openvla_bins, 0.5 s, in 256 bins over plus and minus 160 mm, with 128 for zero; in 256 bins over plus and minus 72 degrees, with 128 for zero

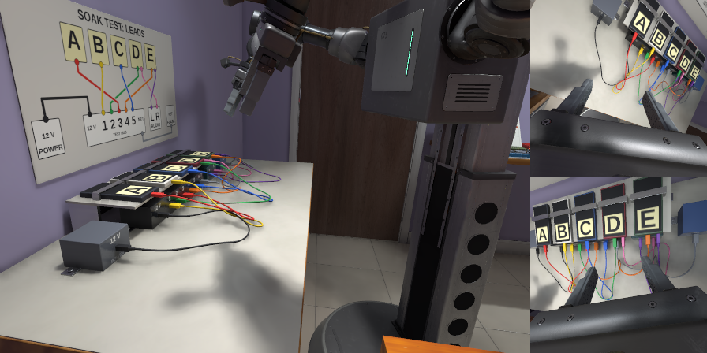R -114 -211 958, -45 89 7, -1 -8 100, 69. L -31 -138 518, -43 76 49, -7 -57 82, 79. Base. Camera 321, 2 -96 -29

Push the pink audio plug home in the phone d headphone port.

158 85 135 120 122 122 185 128 128 128 128 128 128 184 128 128 128
